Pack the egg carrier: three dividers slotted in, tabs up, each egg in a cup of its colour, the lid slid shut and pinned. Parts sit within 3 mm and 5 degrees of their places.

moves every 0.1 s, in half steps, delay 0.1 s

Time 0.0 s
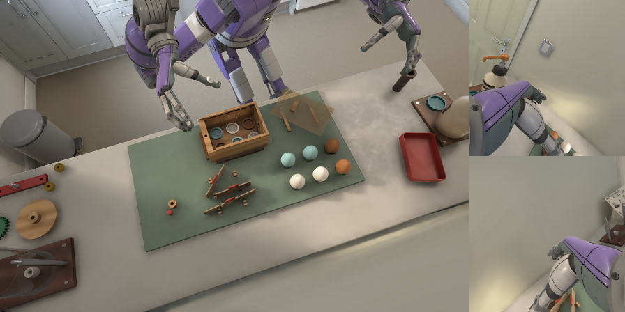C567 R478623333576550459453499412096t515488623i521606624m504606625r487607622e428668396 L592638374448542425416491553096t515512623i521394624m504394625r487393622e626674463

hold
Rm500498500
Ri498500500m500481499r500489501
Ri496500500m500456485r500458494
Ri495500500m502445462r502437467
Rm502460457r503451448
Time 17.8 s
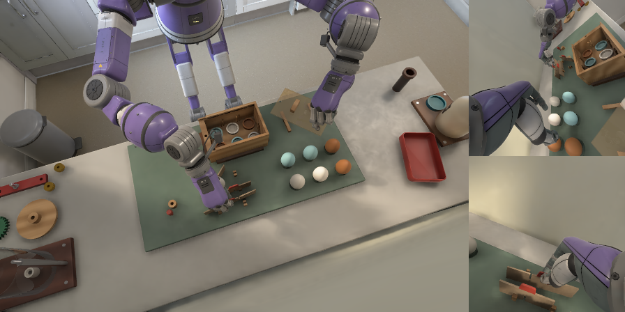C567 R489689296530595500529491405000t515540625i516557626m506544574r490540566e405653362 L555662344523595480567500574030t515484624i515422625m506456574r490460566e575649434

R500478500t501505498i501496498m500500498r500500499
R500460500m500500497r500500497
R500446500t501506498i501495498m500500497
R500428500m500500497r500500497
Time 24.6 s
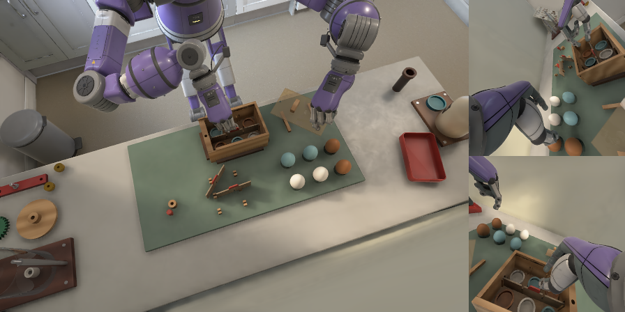C567 R490673348524597501528494404007t515531625i515562626m506544574r490540566e400650361 L555662344523595480567500574030t515484624i515422625m506456574r490460566e575649434

R485500449484472518500i500502500
R485502449484472518500
R485504449484472518500
R486504451484472518500
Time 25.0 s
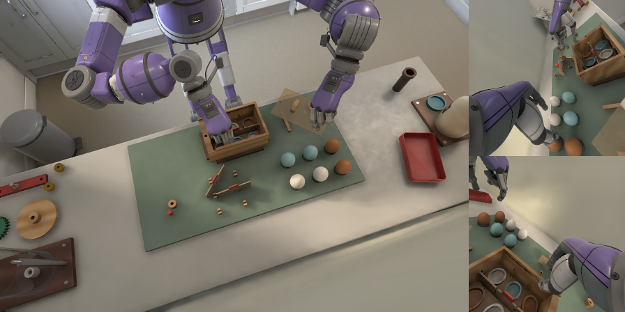C567 R487673337510599493549489414010t515529625i515564625m506544574r490540566e396645361 L555662344523595480567500574030t515484624i515422625m506456574r490460566e575649434

R484502451484472518500
R484502451484472518500
R484506451484470518500
R484510451484472518500
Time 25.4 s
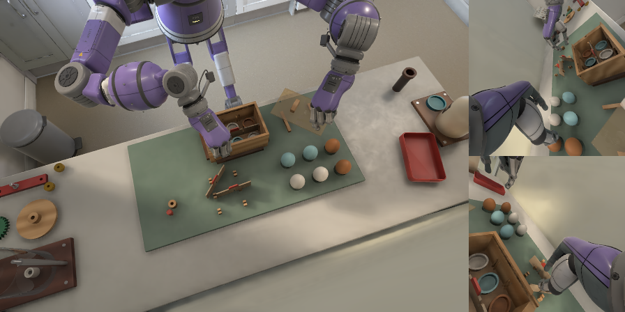C567 R483673326499598483568488428010t515529625i515564625m506544574r490540566e393642361 L555662344523595480567500574030t515484624i515422625m506456574r490460566e575649434

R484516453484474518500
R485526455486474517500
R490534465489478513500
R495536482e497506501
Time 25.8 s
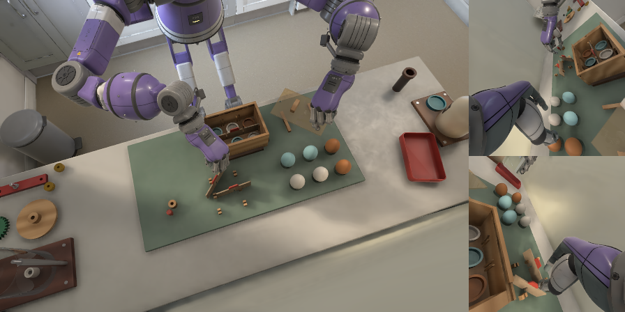C567 R480678315492595471582490444010t515529625i515564625m506544574r490540566e391641362 L555662344523595480567500574030t515484624i515422625m506456574r490460566e575649434

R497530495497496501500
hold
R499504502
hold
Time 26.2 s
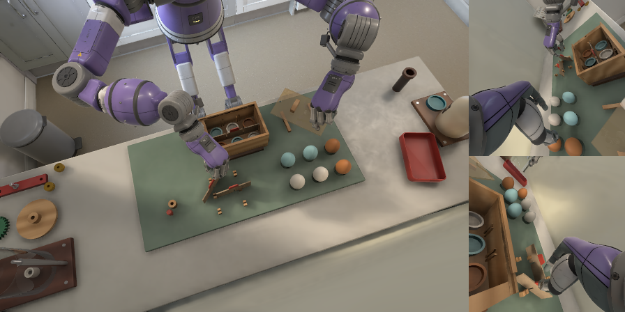C567 R479682314491595469584491447010t515529625i515564625m506544574r490540566e391643362 L555662344523595480567500574030t515484624i515422625m506456574r490460566e575649434

hold
hold
R493502489
R485508481
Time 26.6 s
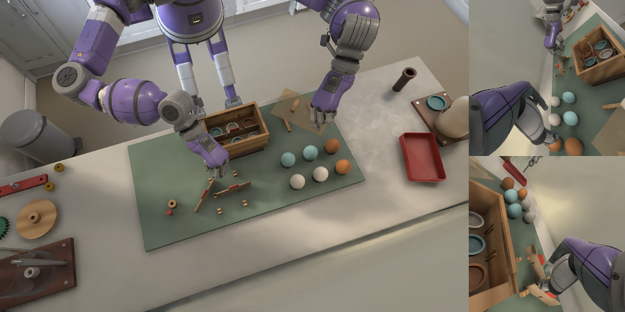C567 R479683314491595469584490447010t515529625i515564625m506544574r490540566e391643362 L555662344523595480567500574030t515484624i515422625m506456574r490460566e575649434

R487520483
R494528492
R499530497499500502500
R500526500
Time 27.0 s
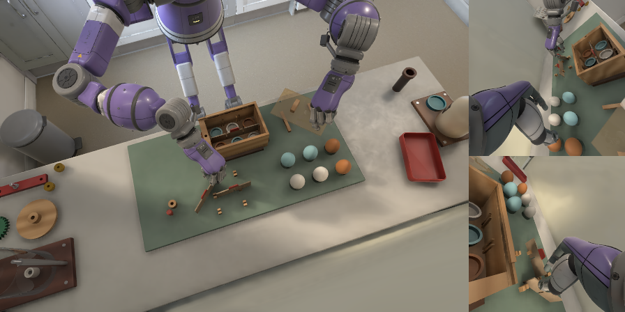C567 R477687311491595469584491447010t515529625i515564625m506544574r490540566e390644363 L555662344523595480567500574030t515484624i515422625m506456574r490460566e575649434

R500516500
hold
hold
Rt500504500i500497500
Rt500506500i500495500
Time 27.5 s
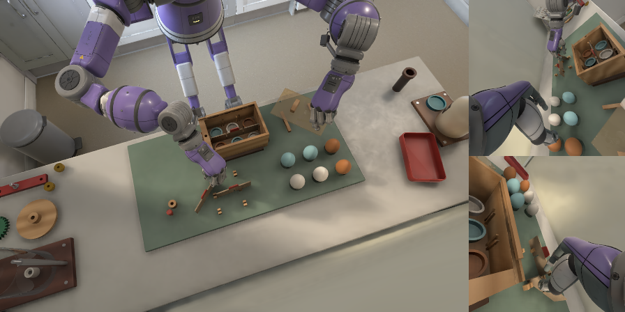C567 R477690311490595469584491447010t515530625i515564625m506544574r490540566e390646363 L555662344523595480567500574030t515484624i515422625m506456574r490460566e575649434

Rt500506500i500495500
Rt500505500i500494500
Rt500505500i501494500
Rt500505500i501494500
